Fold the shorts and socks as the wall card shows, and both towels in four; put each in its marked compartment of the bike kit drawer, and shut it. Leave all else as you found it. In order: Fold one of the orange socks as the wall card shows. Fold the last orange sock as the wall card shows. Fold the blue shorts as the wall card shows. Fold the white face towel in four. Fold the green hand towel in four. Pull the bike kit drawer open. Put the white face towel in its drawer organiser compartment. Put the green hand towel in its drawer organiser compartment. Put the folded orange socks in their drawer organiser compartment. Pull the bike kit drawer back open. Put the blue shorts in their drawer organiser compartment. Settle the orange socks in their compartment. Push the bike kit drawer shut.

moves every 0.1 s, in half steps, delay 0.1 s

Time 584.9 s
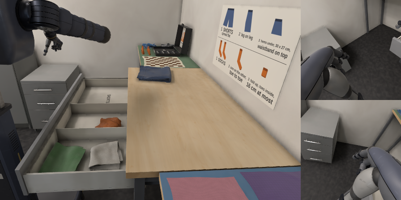C526 R339577573463593505514500599072t515488623i515606624m506543574r490540566l479539560e434542540 L290578570537593495488500401072t515512623i515394624m506456574r490460566l479461560e206528496

R502500500 B500500513
L504500501
B505500501
R502500498 L502498500 B515500499
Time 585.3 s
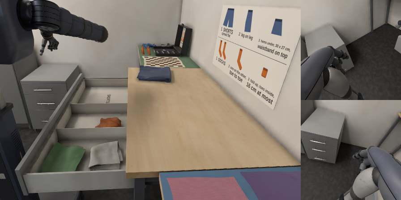C526 R336577573463593504510500599072t515488623i515606624m506543574r490540566l479539560e432542543 L287578568537593497491500400072t515512623i515394624m506456574r490460566l479461560e205529494

B527500499
B538500499
B548500500
B556500500
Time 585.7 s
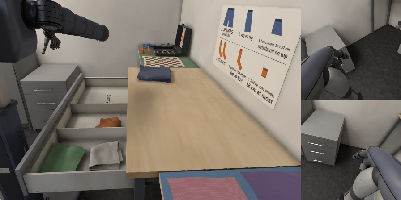C526 R335577583463593504511500599072t515488623i515606624m506543574r490540566l479539560e432542552 L287577578537593497491500400072t515512623i515394624m506456574r490460566l479461560e204529504

B561500500
B564500500
B564500500
B562500500
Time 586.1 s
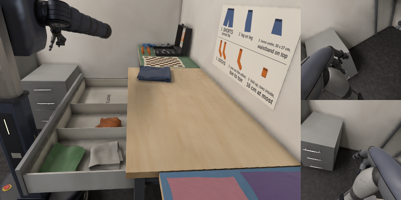C526 R334577613463593504511500599072t515488623i515606624m506543574r490540566l479539560e430542585 L285577609537593497491500400072t515512623i515394624m506456574r490460566l479461560e203529537

B557500500
B550500500
B541500500
B530500500
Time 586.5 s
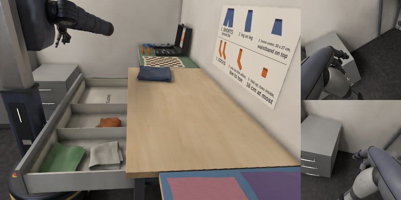C526 R333578635463593503511501599072t515488623i515606624m506543574r490540566l479539560e429542603 L284578631537593496491499400072t515512623i515394624m506456574r490460566l479461560e202529555

B518500500
hold
hold
B500500500
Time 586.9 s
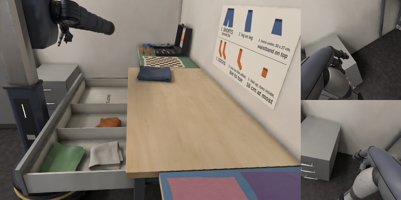C526 R333578644463593504511500599072t515488623i515606624m506543574r490540566l479539560e429542612 L284578639537593496491499400072t515512623i515394624m506456574r490460566l479461560e202529564

hold
hold
hold
hold
